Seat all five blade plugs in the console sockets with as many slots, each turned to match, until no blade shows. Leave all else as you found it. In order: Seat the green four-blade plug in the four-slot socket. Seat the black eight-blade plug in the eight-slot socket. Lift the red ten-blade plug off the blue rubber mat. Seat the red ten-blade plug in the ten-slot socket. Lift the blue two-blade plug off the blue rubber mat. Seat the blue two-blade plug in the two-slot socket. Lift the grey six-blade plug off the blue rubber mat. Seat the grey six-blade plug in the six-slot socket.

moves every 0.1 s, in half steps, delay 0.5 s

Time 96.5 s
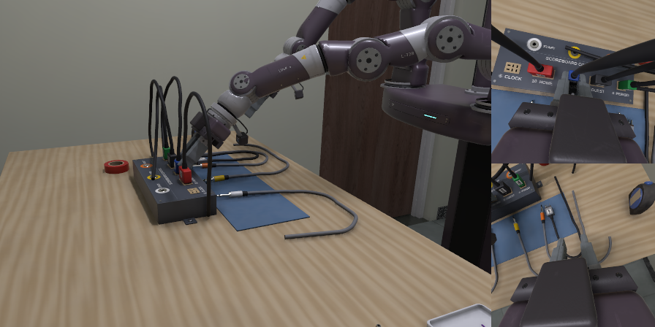C518 R494563553437577487480500598030e579470570 L459581482437574476461497592019e561518491

L504502500
hold
hold
hold
hold
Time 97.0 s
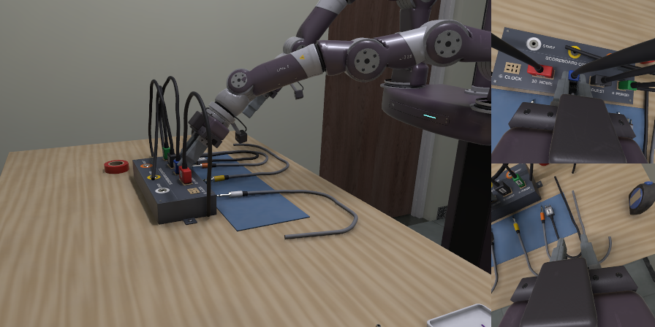C518 R494563553437577487480500598030e579470570 L459581482439575475461499592019e561520491

R502498499500500500504 L504502500502500499511
hold
hold
hold
R493498494502500493500 L507492502
R481502484505498481500 L514484503
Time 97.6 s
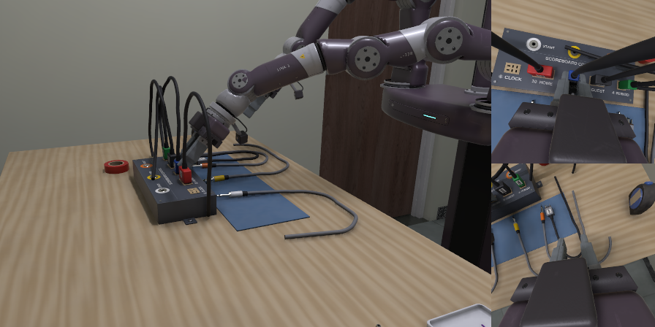C518 R494563553437577487480500598030e579470570 L459581483439575475462499592024e561519491

R457510467510494464500 L527470509
R434518446512490448500 L545458517
R420520430508488454500 L566450526
R413520424502486482500 L587452537
R416524425492486518500 L603456533499502498500
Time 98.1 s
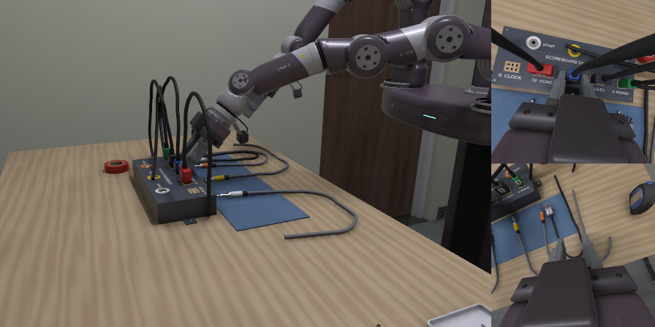C518 R493563553440579488480500598034e578470570 L460580483439575476462499592030e561518491

R422530431484488547500 L610460520499506498500
R438530445482492554500 L607464489497516499500
R463528469488496541500 L594472449497528499500
R482522486494498524500 L584476418497538499500
R493510494 L577476404498540501500
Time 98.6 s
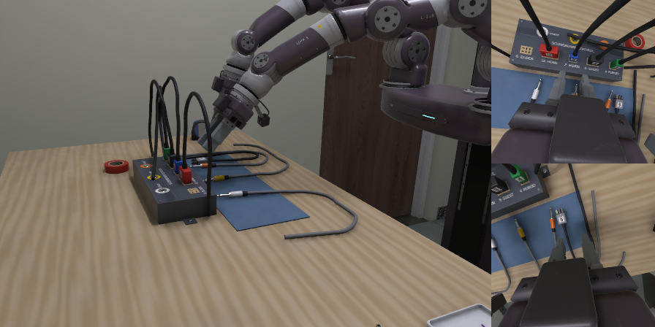C518 R471569535464592488469501595034e553485559 L477569490438575476463498593030e576494495

R500500500 L567478412498536501500
R501496502499500503500 L549484438498526501500
L531492464500516500500
L514496486
L505498496
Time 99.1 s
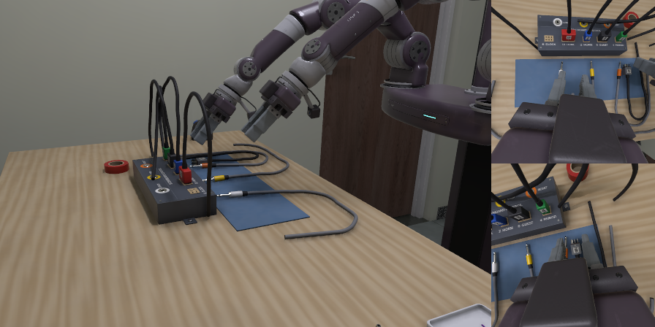C518 R462576527441578478465500594034e552494557 L501561477433573492488500599030e595475483

hold
hold
hold
hold
hold
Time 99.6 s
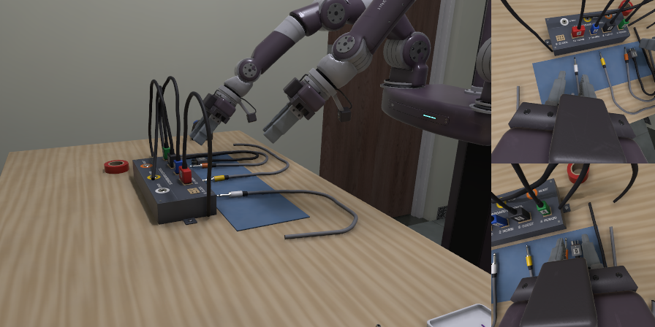C518 R461575527440577478465500594034e552494557 L508559468432573501501499600030e596467477

L501498502
R503498501
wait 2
R508512503
R516528507
R521540509e498516501 Le497504499
R521544509e501524502
R516544507e500532504
R506536504 L503500501
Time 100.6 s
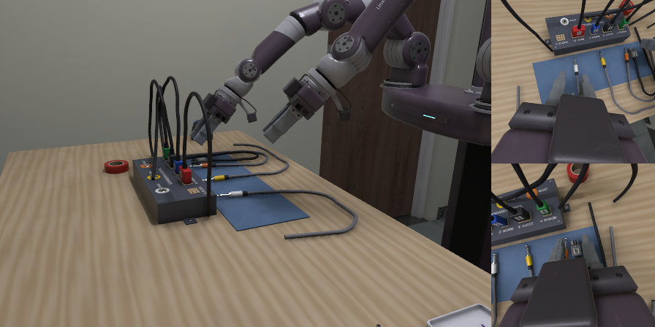C518 R462576527440577477465500594034e552494557 L508559468432573501501499600030e596467477

R493522498500498500500
R483510494
R480502493
R485500495
R494498496
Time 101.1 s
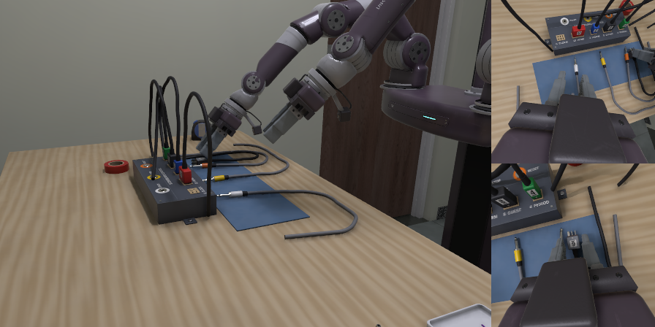C518 R465586528440577477465500594034e553499558 L508559468432573501501499600030e596467477

R499498498
hold
hold
R503498501500500500466
hold
